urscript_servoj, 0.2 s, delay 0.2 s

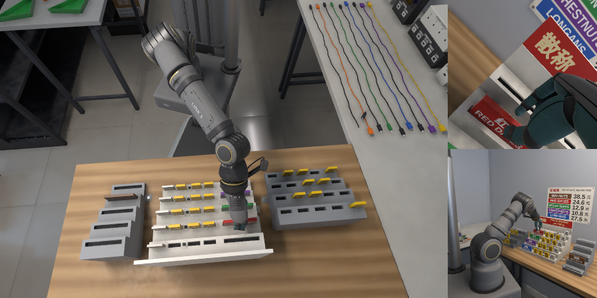R joints -14 44 39 73 -62 40 55, 556 360 972, 8 5 -100, 94 32 10, 8, tips 13 24 104, 13 55 106, 6 35 61. Torso joints 525. Base. Camera 683 362 1625, -43 -14 -89, -29 96 -1
servoj([-0.2423, 0.7685, 0.6821, 1.2733, -1.0850, 0.6985, 0.9663])
rq_move(229)
set_thumb([0.013, 0.024, 0.104])
set_index([0.013, 0.055, 0.106])
set_middle([0.006, 0.035, 0.061])
set_torso([0.525])
set_base([0.000, 0.000, 0.0000])

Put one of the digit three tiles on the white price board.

servoj([-0.4050, 0.7444, 0.6651, 1.2490, -1.1128, 0.7909, 1.0779])
rq_move(228)
set_middle([0.005, 0.036, 0.062])
